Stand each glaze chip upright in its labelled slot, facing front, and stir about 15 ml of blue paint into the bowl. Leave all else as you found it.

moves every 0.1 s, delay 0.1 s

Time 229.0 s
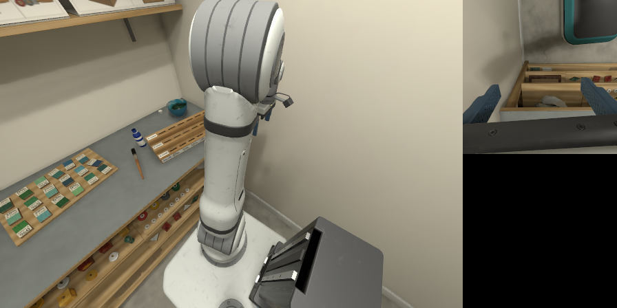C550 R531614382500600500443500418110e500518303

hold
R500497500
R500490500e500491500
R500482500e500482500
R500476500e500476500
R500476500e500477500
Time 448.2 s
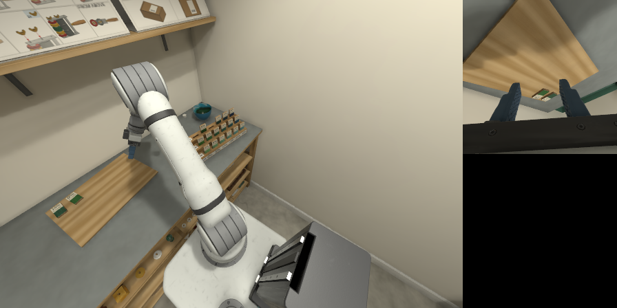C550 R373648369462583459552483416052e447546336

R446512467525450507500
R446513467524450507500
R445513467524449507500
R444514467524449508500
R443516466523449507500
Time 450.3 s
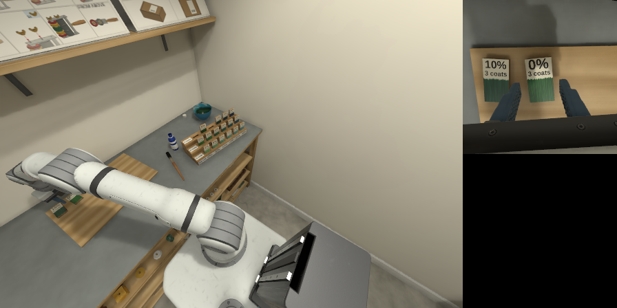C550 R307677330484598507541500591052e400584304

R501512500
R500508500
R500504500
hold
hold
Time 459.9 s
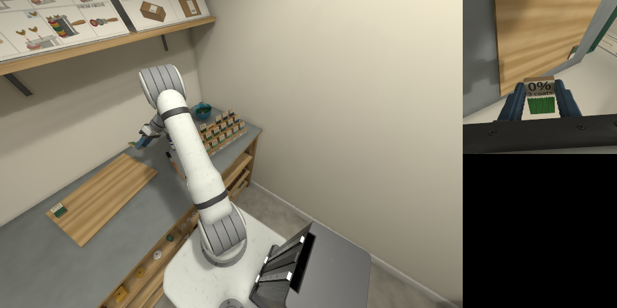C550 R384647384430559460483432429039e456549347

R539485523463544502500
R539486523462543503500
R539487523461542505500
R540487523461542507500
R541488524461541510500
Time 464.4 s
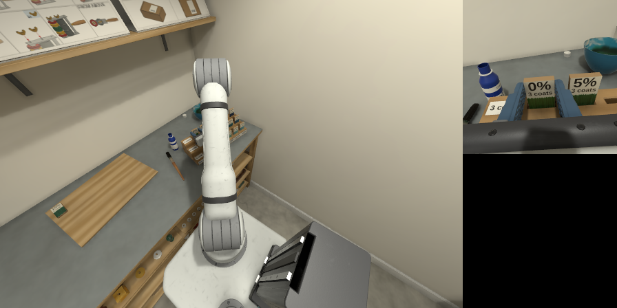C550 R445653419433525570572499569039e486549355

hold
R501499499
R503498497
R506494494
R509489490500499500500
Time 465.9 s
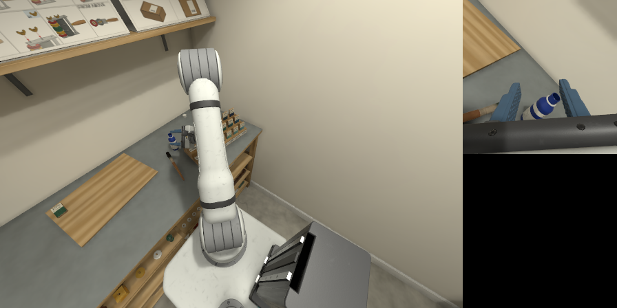C550 R417644394406529520494431572052e479541346

R449507465538457494500
R451507467538457496500
R452507468538457499500
R453507467538456501500
R454508468537456503500
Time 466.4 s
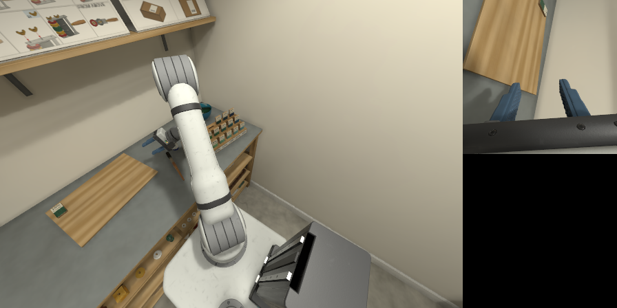C550 R391647377414542472458409492052e463545346

R455508469536456505500
R455508469535456507500
R455509469534455508500
R455509469533455509500
R455509469532454510500
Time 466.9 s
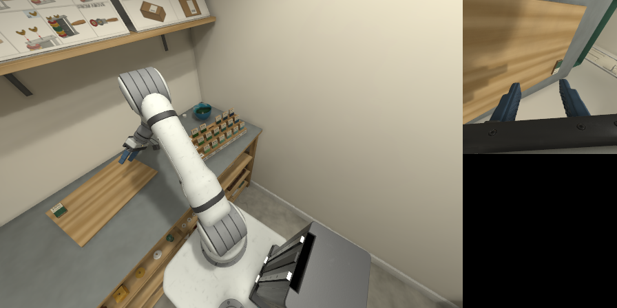C550 R368651361443563447504438422052e444551339

R455510469531453511500
R454511469530453511500
R454511469529453511500
R454511468528452511500
R454511468527451511500
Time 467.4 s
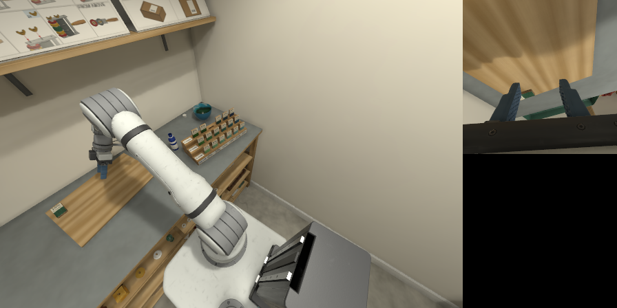C550 R345657345473584452577489437052e425558328

R453512468526451510500
R452513468526451510500
R452515467526450509500
R451516466526450508500
R451518466526451507500
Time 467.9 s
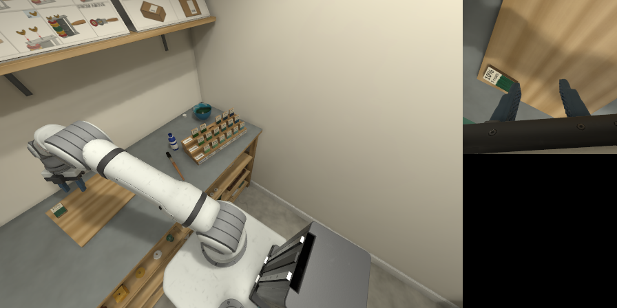C550 R320663329489597480596516523052e407571311

R454519469524455505500
R465519476519465504500
R477516485513478502500
R490511494506490502500
R497507498502497501500
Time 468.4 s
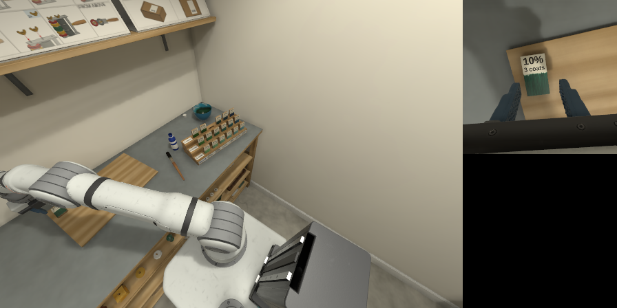C550 R300672316486599508556501583052e397589296

R500504501
R500501500500500500500
R500500500
hold
hold
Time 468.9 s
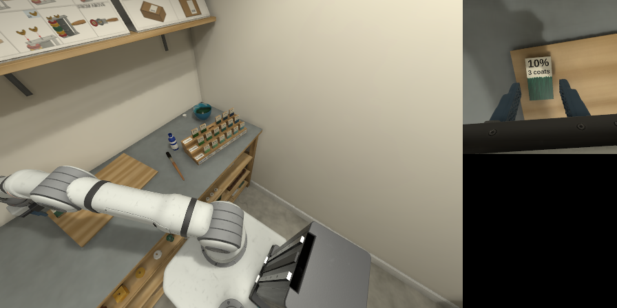C550 R299674315485598510554500584052e396590295

R500506500
R500512500
R500516500
R500515500
R500512500
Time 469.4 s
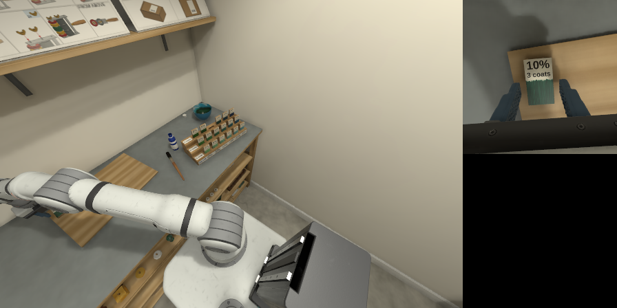C550 R299679315485598509554500584052e395593295

R500508500
R500504500
hold
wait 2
R500499500500500500460
R500499500500500500460
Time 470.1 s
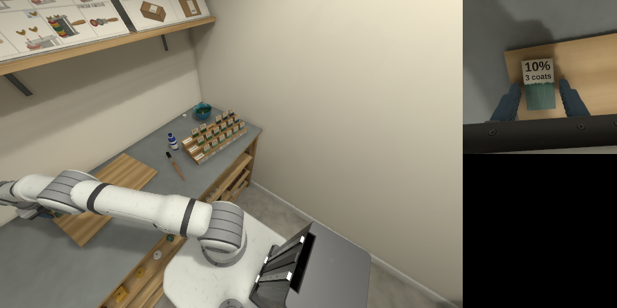C550 R299682315485598509554500584052e395595295

R500500500500500500460
R501500500500500500460
R501500500500500500490
R500500500500500500490
R500498500500500500490
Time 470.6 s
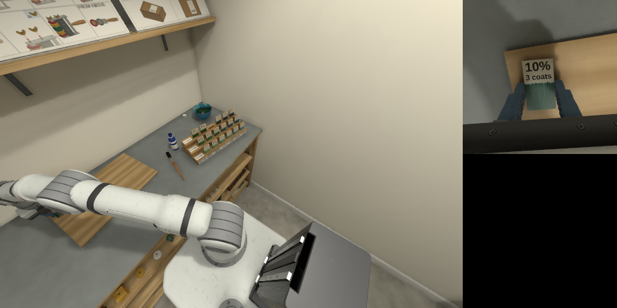C550 R299682315485598509554500584039e395595295

R500494500
R503486501500502500500
R507478504500506499500
R518474513499518499500
R535476525498534499500
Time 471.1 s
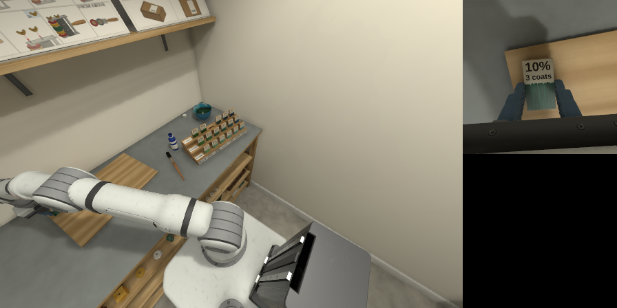C550 R300677316486598510557500582039e396591295

R549483535499547499500
R555492539500552499500
R549505534501547499500
R536516525502535500500
R522522515502521500500
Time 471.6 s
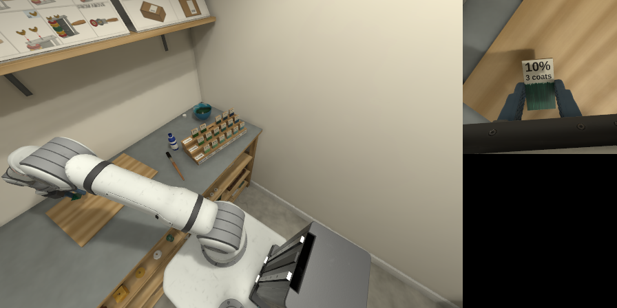C550 R322671331496599515598501522039e405571302

R509521507501509499500
R502516502
R500511499500500500500
R500505499
hold
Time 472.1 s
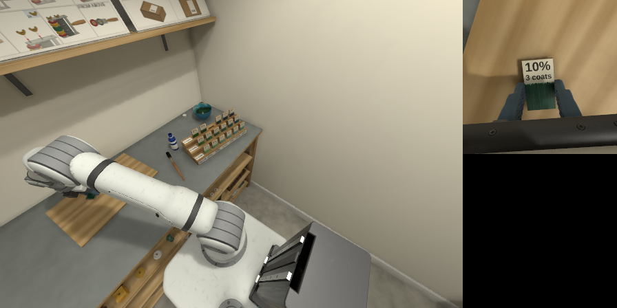C550 R328680335500598518600500503039e404573304

R500500500
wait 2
R500501500
R500503500
R500505500
R500506500
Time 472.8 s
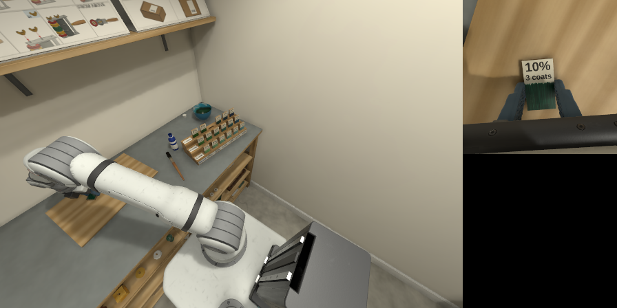C550 R328681335499598518600500503039e404574304

R500505500
R500500500
hold
hold
hold
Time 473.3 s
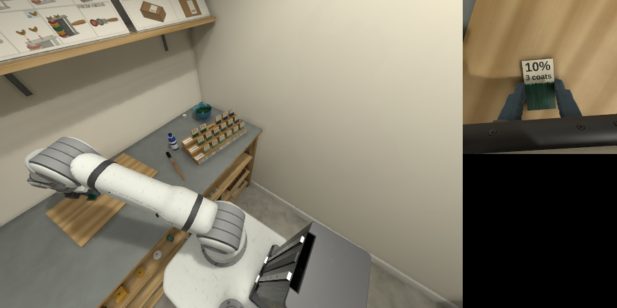C550 R328682335499598518600500503039e404574304

hold
hold
R500500500500500500513
hold
hold
hold
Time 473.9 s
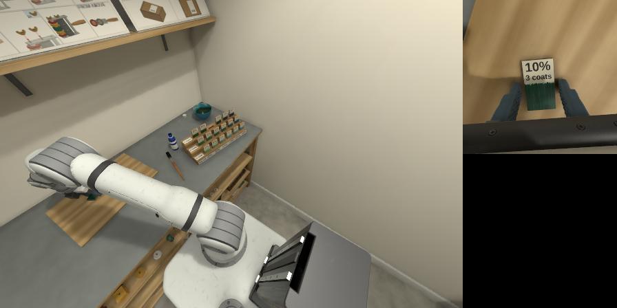C550 R328682335500598518600500503052e404574304

R501498500
R501494500
R500488501497500500500
R500480505488500499500
R500476511478500499500
R501481515470500499500
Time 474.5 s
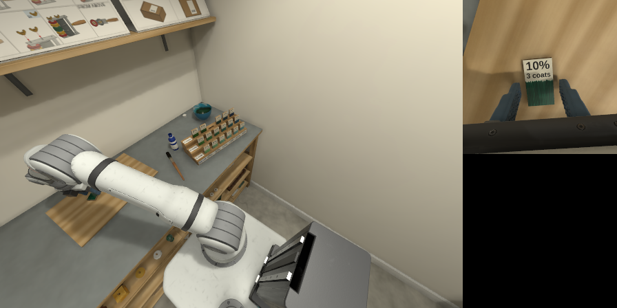C550 R328678336500599511600500503052e405573306

R500490514470500500500
R500500508480500500500
R500505503
hold
hold
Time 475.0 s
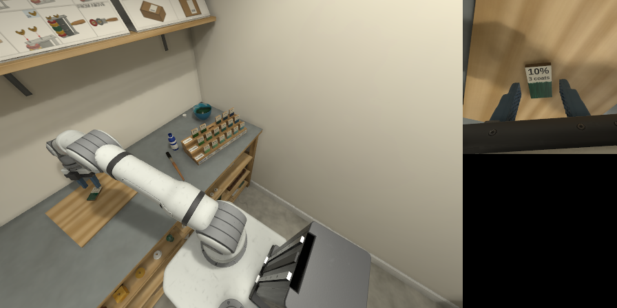C550 R328674341501597475600500503052e406582319

hold
R500506500
R500512500
R500517500
R499516500
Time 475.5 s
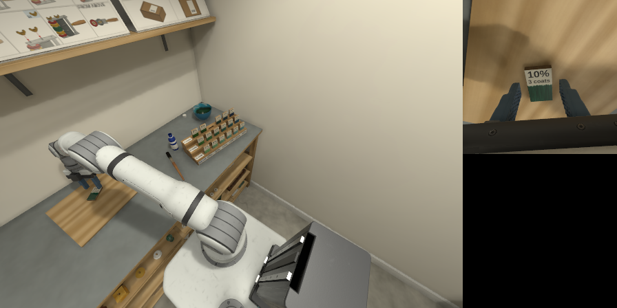C550 R328676341501597474600500503052e405584320

R500512500
R500508500
hold
hold
hold
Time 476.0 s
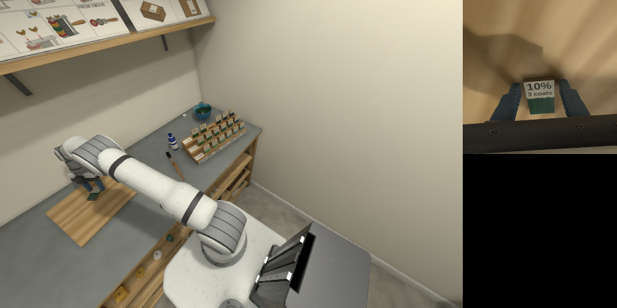C550 R328682341501597474600500503052e404588320

hold
R500500500499500500460
R500500500499500500460
R501500500500500500460
R501499500500500500460
R500499500500500500490
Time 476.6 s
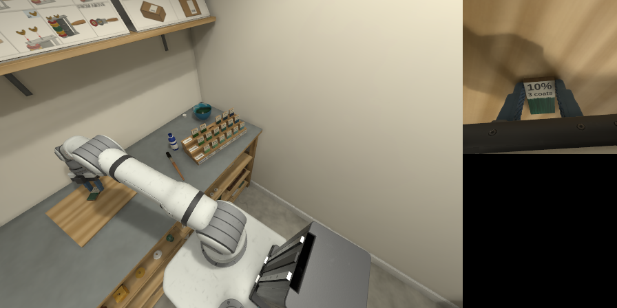C550 R328682341501597474600500503040e404588321

R500500500500500500490
R500499500500500500490
R500495499
R501490500
R502477501500502501500
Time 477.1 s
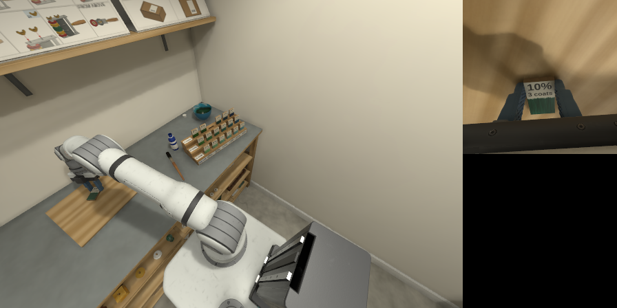C550 R328681341501597474600500503039e404587321

R505463504499505501500
R514448510497514501500
R524442517493523501500
R534441524489532500500
R541446529485539499500
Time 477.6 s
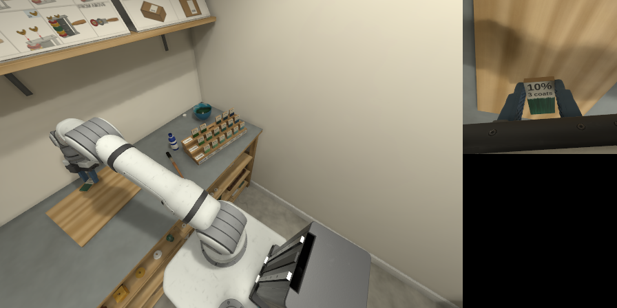C550 R333662345493595470599502484039e413570322

R545453533482544497500
R548458535479547496500
R550463536477548496500
R551467536476549496500
R551471536475549496500
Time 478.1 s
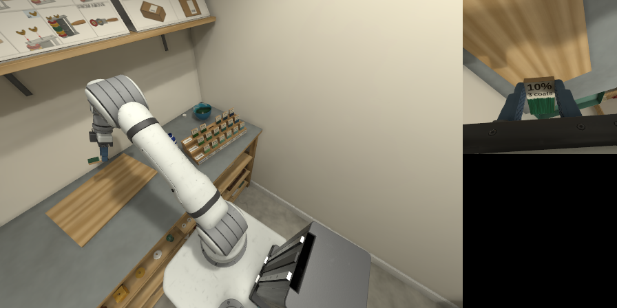C550 R356638361467584456559482421039e437549330

R551474536473548496500
R551477536472547497500
R551479536471546499500
R550481536470546500500
R551484536468545501500
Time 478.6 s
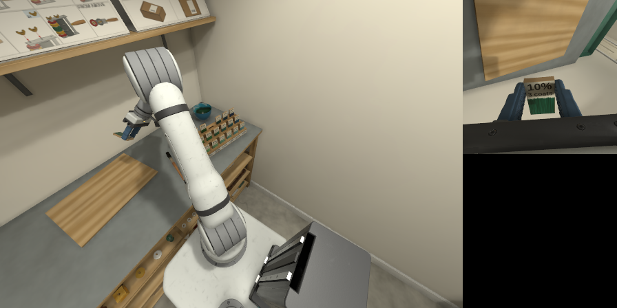C550 R382625380434566463483439422039e460537334

R551486537467544503500
R552487537467544505500
R552489538467543507500
R552491538466542509500
R553494538465541512500
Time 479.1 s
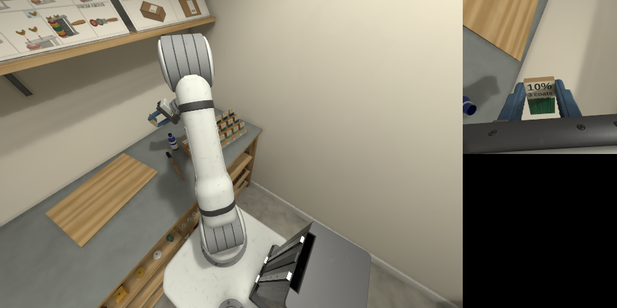C550 R408618399412546493454411497039e478532333

R554496539465540515500
R555499539465539517500
R556503541465538519500
R556508541466537522500
R557513541467536524500
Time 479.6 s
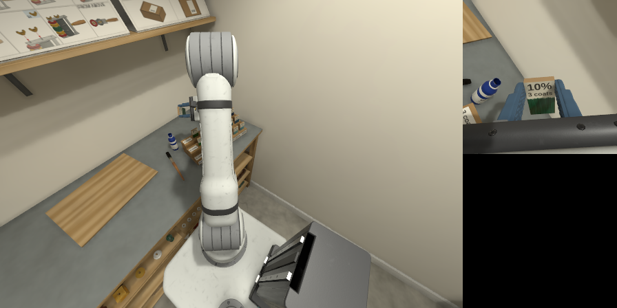C550 R436617419411530534502428570039e490532335

R555522540469534526500
R551531537471531525500
R540542530475525521500
R528547521480518515500
R515545511487510508500
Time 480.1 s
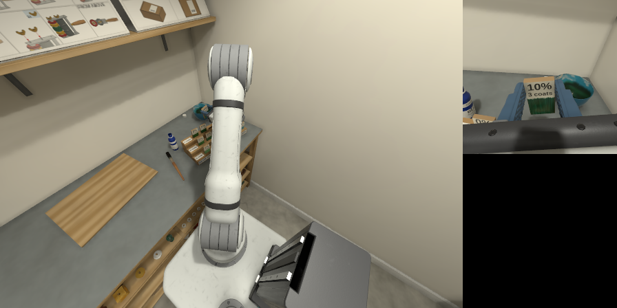C550 R463629437429523566565486575039e499540345

R505537505494504503500
R500524501498501501500
R499514500
hold
hold
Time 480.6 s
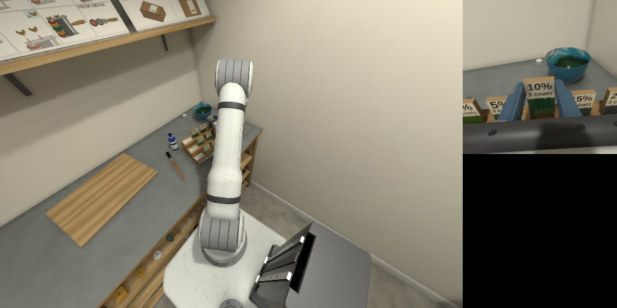C550 R467645440433526570572500569039e500549355

hold
hold
R500500500
R499502500
R499504500
R499505500
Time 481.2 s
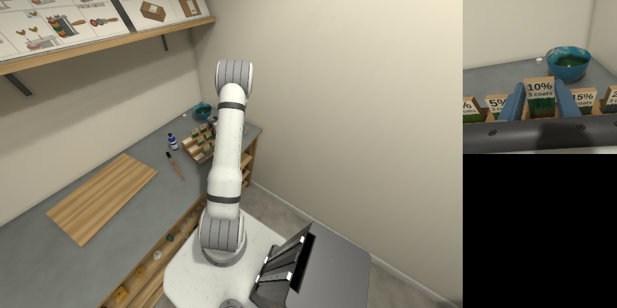C550 R466646440433526570572500569039e500549355

R499505500
R499506499
R500506499
R500506500
R500505500
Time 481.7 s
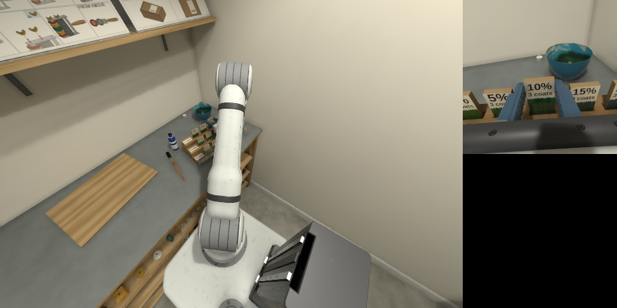C550 R466649440433526570572500569039e500551357

R500505500
R500505500
R500505500
R500505500
R500505500
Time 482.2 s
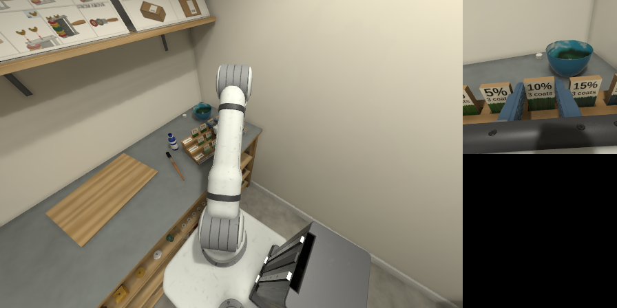C550 R466652440433526570572500569039e501553358

R500505500
hold
R500503500
hold
hold
R500500500500500500500
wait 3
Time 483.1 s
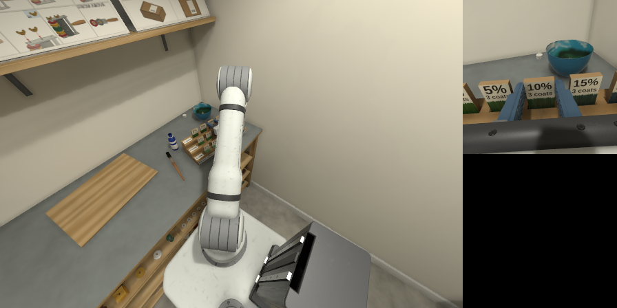C550 R466653440433525570572500569039e501554359

R500500501500500500517
hold
hold
hold
R500500499
hold
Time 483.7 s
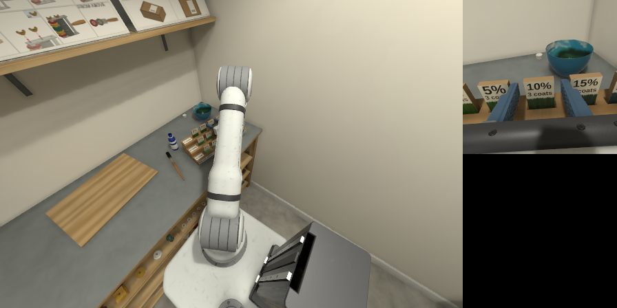C550 R466653440433525570572500569056e501555359

R501499499
R503498497
R506495493500500499500
R510490489
R508482488503496498500
R497475490509488494500
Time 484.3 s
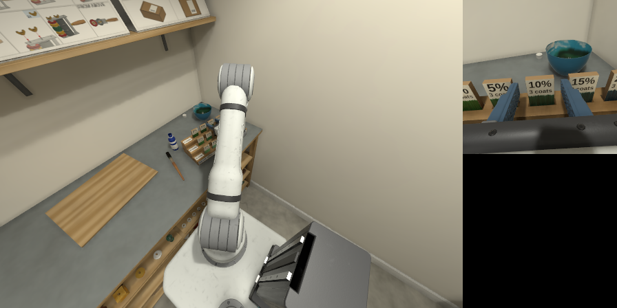C550 R468651438433525570572500569056e502552357

R483471492516478489500
R473473492523467484500
R469478490527460480500
R469485489529457479500
R468489488529456479500
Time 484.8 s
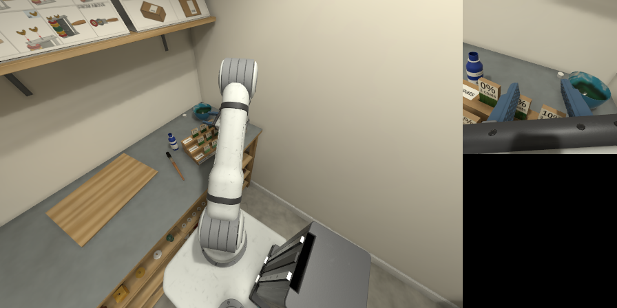C550 R460638433413524544533463587056e503548354

R469492489529456480500
R470493490528456480500
R471495489527456480500
R471497489526455479500
R471498489525454479500
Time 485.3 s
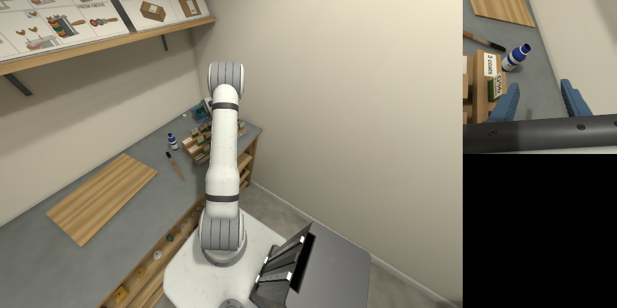C550 R445634428413549490453428551056e493552357

R470499490523454479500
R470501490522454478500
R470502489520454477500
R470503489518453476500
R469505489515453474500
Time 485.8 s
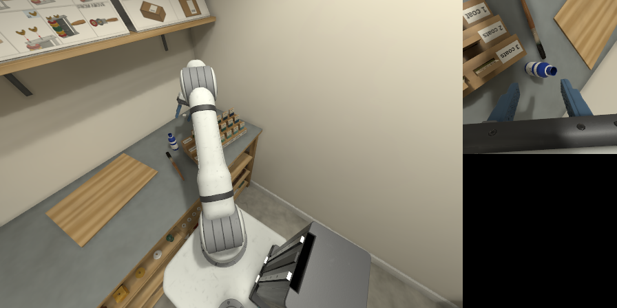C550 R430633422461585463420449467056e473555358

R468508489513454472500
R468511489511454470500
R468514488509455468500
R468518488507457466500
R467524488505458463500
